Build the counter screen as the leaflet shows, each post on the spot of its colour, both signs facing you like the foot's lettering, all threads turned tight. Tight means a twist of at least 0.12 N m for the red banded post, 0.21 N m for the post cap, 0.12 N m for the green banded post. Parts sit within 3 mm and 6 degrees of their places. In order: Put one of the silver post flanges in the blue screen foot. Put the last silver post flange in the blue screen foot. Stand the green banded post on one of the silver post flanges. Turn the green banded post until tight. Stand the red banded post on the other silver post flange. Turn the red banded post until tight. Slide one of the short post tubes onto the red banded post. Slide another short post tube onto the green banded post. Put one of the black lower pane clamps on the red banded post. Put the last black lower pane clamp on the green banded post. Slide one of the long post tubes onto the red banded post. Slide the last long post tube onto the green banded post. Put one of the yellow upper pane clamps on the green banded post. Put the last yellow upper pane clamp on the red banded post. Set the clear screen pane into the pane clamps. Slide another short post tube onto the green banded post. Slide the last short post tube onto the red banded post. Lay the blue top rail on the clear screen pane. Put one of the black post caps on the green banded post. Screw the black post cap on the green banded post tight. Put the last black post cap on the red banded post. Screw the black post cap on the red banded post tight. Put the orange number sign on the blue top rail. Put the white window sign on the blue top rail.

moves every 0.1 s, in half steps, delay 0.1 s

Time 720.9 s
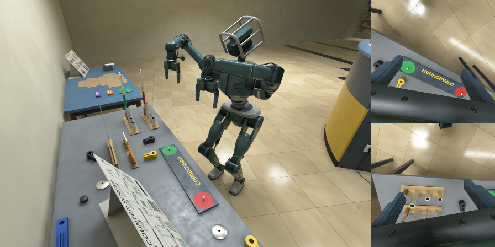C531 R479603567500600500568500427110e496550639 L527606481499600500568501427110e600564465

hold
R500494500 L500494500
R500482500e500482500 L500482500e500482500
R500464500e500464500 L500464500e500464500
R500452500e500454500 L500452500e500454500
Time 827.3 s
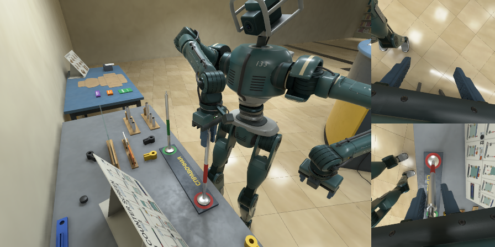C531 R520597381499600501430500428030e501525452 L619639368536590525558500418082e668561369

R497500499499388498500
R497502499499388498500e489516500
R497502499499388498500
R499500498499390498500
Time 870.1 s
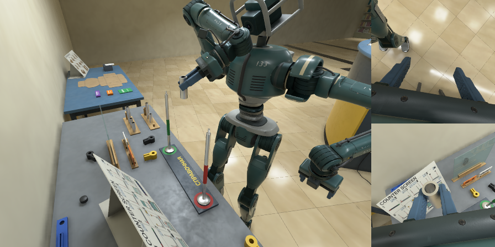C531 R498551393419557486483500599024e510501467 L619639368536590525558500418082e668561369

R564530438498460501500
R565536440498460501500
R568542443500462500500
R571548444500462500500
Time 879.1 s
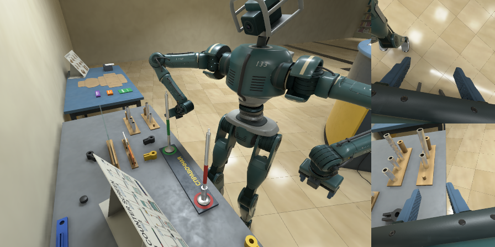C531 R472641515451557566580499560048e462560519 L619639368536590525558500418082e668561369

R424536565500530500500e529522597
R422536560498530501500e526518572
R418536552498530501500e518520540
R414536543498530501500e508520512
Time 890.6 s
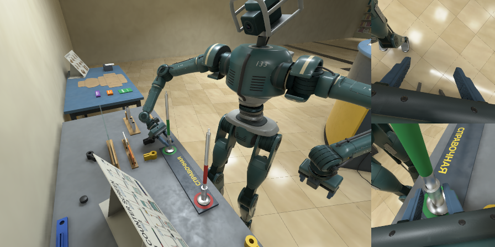C531 R479664465570555455446500416041e470581537 L619639368536590525558500418082e667561369

hold
hold
R496496502
R481484511
R464470523
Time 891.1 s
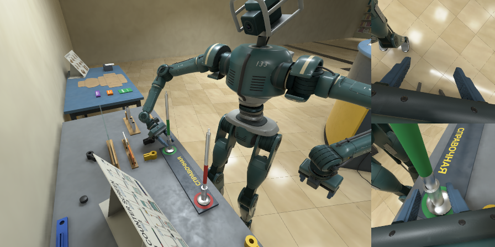C531 R479663465570555455446500416048e470581537 L619639368536590525558500418082e668561369

R456464529
R457462526500498500540
R461446511503486507540
R467430495508474514540
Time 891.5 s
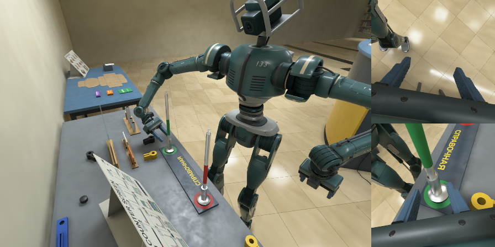C531 R471656471570556456447500415054e470578540 L619639368536590525558500418082e668561369

R472428486510468517537
R473432488508466518500
R472438491506466517500e484470470
R470444492506468517500
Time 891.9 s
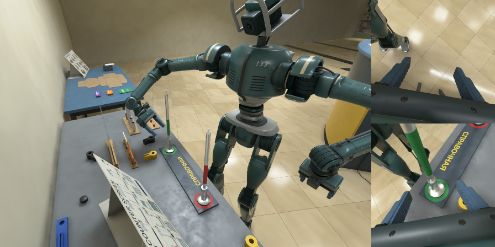C531 R464641469570566474466500406090e467571537 L619639368536590525558500418082e668561369

R471450494505468520500
R472454495503466521500
R472460495502466519500
R470466496500468520500
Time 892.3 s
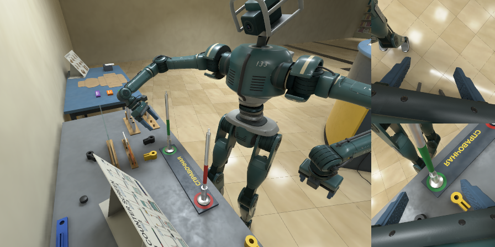C531 R458630468563577493489500401100e465566531 L619639368536590525558500418082e668561369

R471472498500468520500
R471474500498466521500
R472480502496466520500
R472484502496468520500
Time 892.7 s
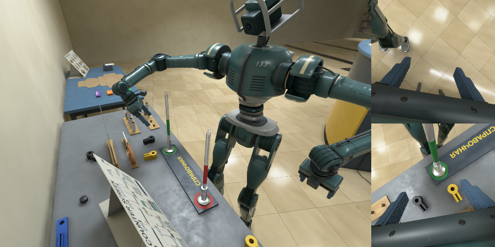C531 R451623467551586507514500401100e463562527 L619639368536590525558500418082e668561369

R472488502496468520500
R473492503493468519500e498482501
R474496505491468519500
R475500507491468519500
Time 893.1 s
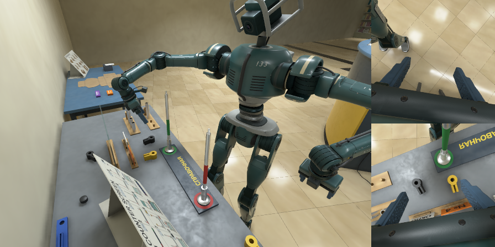C531 R445621468535592514537500407100e463559526 L619639368536590525558500418082e668561369

R476504506490468518500
R475506507488468517500
R475510509488468517500
R478512510488468517500
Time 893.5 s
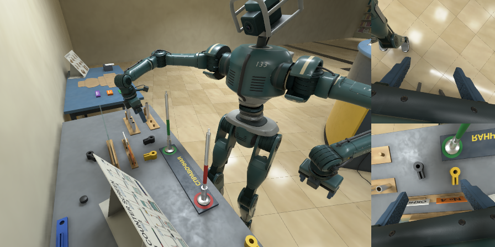C531 R440621469519597513558500419100e464558529 L619639368536590525558500418082e668561369

R480516509485468516500
R481518511484468514500
R483522512483468512500
R483524512483468512500
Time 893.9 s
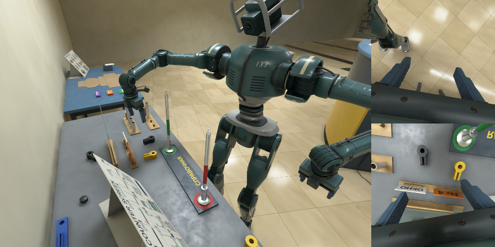C531 R435624471505600506576500435100e466559536 L619639368536590525558500418082e668561369

R483524512483468512500
R486524513483468510500
R488528517480468509500
R490530518479468507500
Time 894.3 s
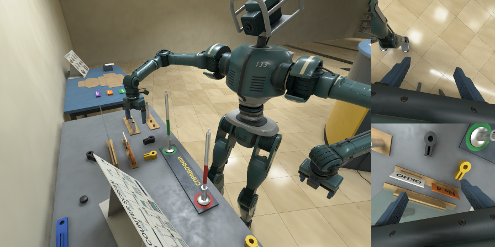C531 R432629474497600494590500456100e469561543 L619639368536590525558500418082e668561369

R492530517479468507500
R494532516480468505500
R496532520479468503500
R497532521479468503500
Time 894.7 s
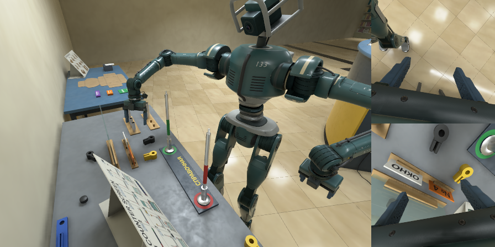C531 R430636477495597478598500478100e473562551 L619639368536590525558500418082e668561369

R498534521479468503500
R501534522478466501500
R502534523478466499500
R504534524478468499500
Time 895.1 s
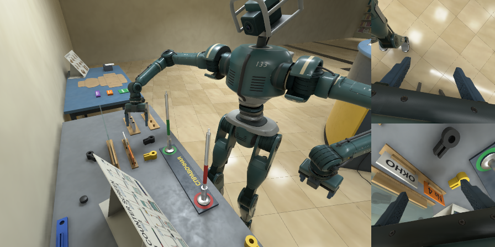C531 R430643482501593463600500503100e475563555 L619639368536590525558500418082e668561369

R507534525479468497500
R508532527479466497500
R510532526478466495500
R511532528480466494500
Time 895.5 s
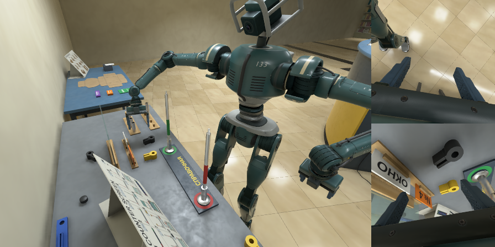C531 R431651487514586451597500526100e475565555 L619639368536590525558500418082e668561369

R513532529481466491500
R515530533481466491500
R518528534481468491500
R517526532484470490500
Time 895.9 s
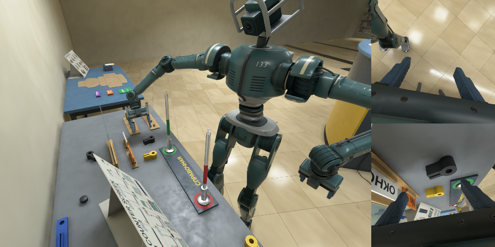C531 R434658494532577444587500549100e473572549 L619639368536590525558500418082e668561369

R512518521490480493500
hold
hold
hold
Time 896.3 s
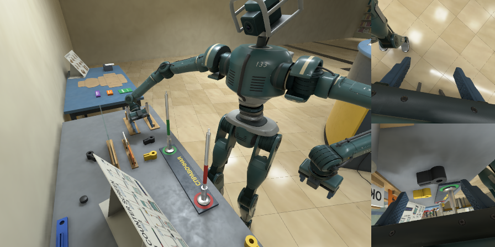C531 R436662498544571444579500561100e472578544 L619639368536590525558500418082e668561369

R510522478e504518494
R522544457502498499500e507534486
R530554451e508538483
R529548458501498502500e505534487
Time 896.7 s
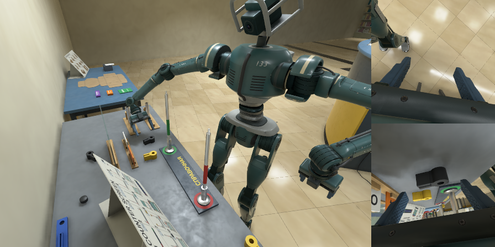C531 R439666494544571445579499562100e472582542 L619639368536590525558500418082e668561369

R523538468e507526490
R516528477e506520493
R508516490
hold
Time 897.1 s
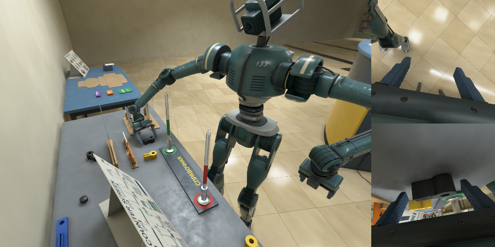C531 R444675487544571445578500563100e474588540 L619639368536590525558500418082e667561369

R500500500
R500500500500500500460
R500500500500500500460
R500500500500500500460
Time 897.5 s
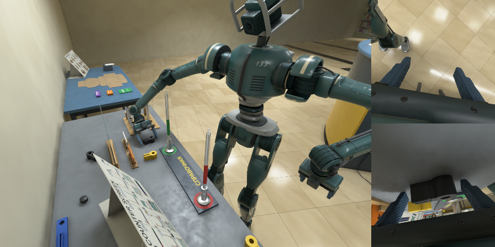C531 R444675486544571445578500562096e474588540 L619639368536590525558500418082e668561369

R500500500500500500460
R500500500500500500460
R500500500500500500490
R500500500500500500490
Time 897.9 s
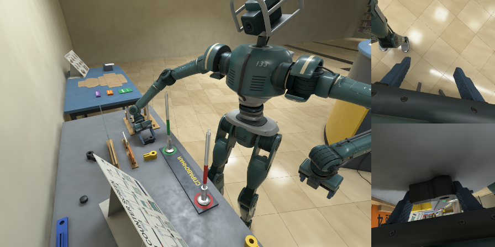C531 R444675486544571445578500562073e474588540 L619639368536590525558500418082e668561369

R500500500500500500490
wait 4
R500476500
R500452500
R498438501
R500436496499502498500
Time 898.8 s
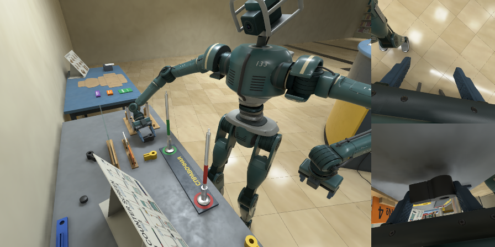C531 R444669486544571445578500562073e474585543 L619639368536590525558500418082e668561369

R501426478499506498500
R502412460500512500500
R501404449500516500500
R503404448500518500500
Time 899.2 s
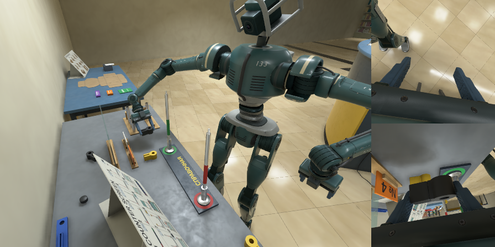C531 R444652481540571443582500557073e474575550 L619639368536590525558500418082e668561369

R502404446500518500500
R502406446499518498500
R505406447499518498500
R506406447500518500500
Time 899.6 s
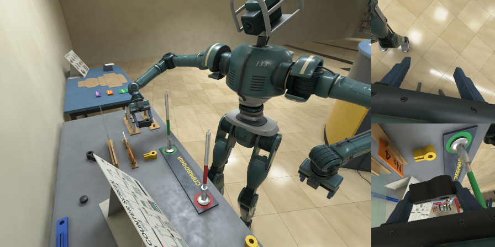C531 R445631469532571438589500546073e476567555 L619639368536590525558500418082e667561369

R506406447500518500500
R507406444500520500500
R507408444500522500500
R509410443500522500500e492488493
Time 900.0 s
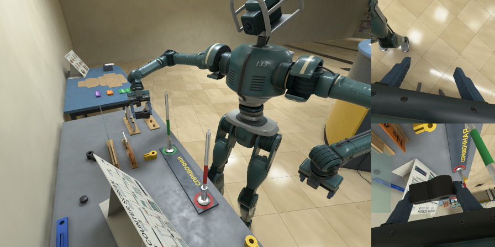C531 R447611458523571434595500532073e477563557 L619639368536590525558500418082e667561369

R513410441500522500500e487486486
R515410441499524498500
R517412442499526498500
R519414441500526500500
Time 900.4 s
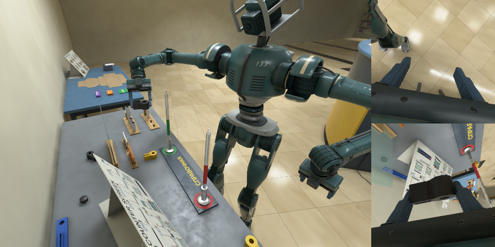C531 R449591446511571431599500516073e474561554 L619639368536590525558500418082e667561369

R520414438500528500500
R524418436500530500500
R530422436498532501500
R534424434498534501500
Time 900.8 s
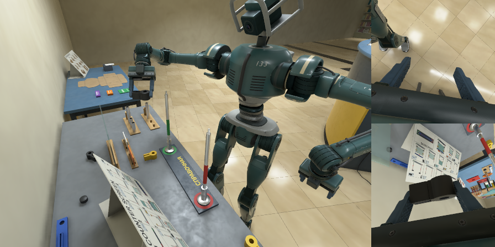C531 R455573433497571430600500495073e469560544 L619639368536590525558500418082e667561369

R539430436500536500500
R544438436500538500500e478462409
R549452438500538500500e486456405
R553464443500538500500
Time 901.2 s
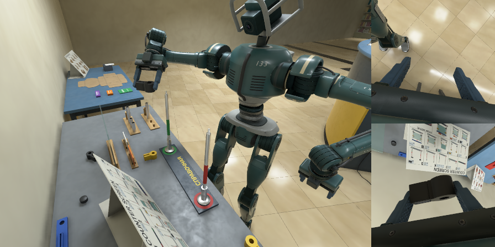C531 R464559419478571433595500469073e463554526 L619639368536590525558500418082e667561369

R557476448500538500500
R561486450500538500500
R565502455500538500500
R570514460500538500500
